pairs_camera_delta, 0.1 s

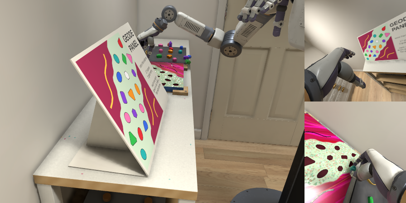R -38 -224 1201, -5 89 45, -100 -8 5, 8, tips 15 30 124, 16 62 126, 6 45 63, -10 42 56, -22 42 51. L 248 -176 566, -34 89 30, 86 16 49, 96, tips 15 12 123, 21 -106 124, 4 -106 125, -13 -107 122, -28 -104 102. Base. Camera 1257, 2 -89 -45

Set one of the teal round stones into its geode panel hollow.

R: position x=-42 y=+23 z=-48 rotation rx=+0.0 ry=-1.8 rz=-0.9 grip=-8 thumb thumb_x=+1 thumb_y=+14 thumb_z=-4 index index_x=+2 index_y=-13 index_z=-4 middle middle_x=+0 middle_y=+0 middle_z=+0 ring ring_x=+0 ring_y=+0 ring_z=+1 little little_x=+0 little_y=+0 little_z=+0 | L: position x=+0 y=+0 z=+0 rotation rx=+0.1 ry=+0.0 rz=+0.0 | base forward=+0 left=+0 turn_left=+0.0
